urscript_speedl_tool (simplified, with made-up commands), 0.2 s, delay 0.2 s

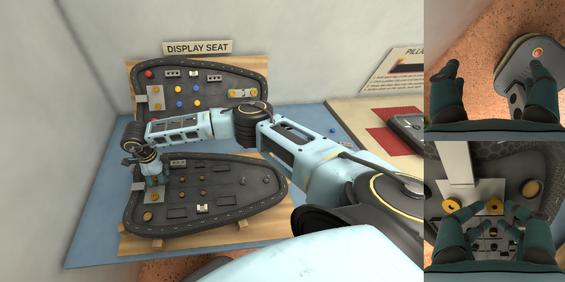R -183 564 302, 8 100 0, -8 0 100, 31, tips 18 -24 131, 19 24 131, -19 13 128, -19 -13 128. L -284 967 -220, 0 100 0, 54 0 84, 112, tips 19 66 131, 19 -66 131, -19 -66 131, -19 66 131. Base. Head -29 50. Camera 1452, 0 77 64, 100 0 0

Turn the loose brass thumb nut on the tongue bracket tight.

right: speedl(in_tool([0.002, 0.028, -0.001, -0.14, -0.01, -1.69]), a=5)
right: rq_move(195)
right: set_thumb([0.000, 0.019, 0.005])
right: set_index([0.000, -0.021, 0.001])
right: set_middle([0.000, -0.026, 0.003])
right: set_ring([0.000, 0.027, 0.003])
left: speedl(in_tool([0.000, 0.000, 0.000, 0.00, 0.00, 0.00]), a=5)
left: rq_move(0)
left: set_thumb([0.000, 0.000, 0.000])
left: set_index([0.000, 0.000, 0.000])
left: set_middle([0.000, 0.000, 0.000])
left: set_ring([0.000, 0.000, 0.000])
set_base([0.000, 0.000, 0.00])
set_head([0.00, 0.00])
